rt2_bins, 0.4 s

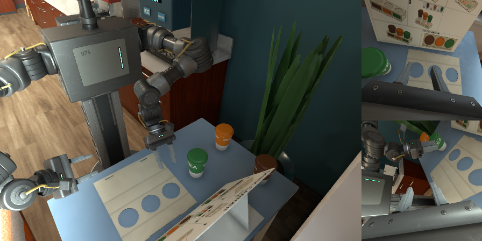R 511 -223 263, -30 85 -42, 70 -10 -71, 45. L 574 25 162, 64 -7 -77, -6 -100 5, 47. Base. Camera 1032 -263 819, -61 46 -64, 59 81 2

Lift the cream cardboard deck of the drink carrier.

0 135 109 69 122 163 135 160 127 99 89 138 148 139 155 128 128 128
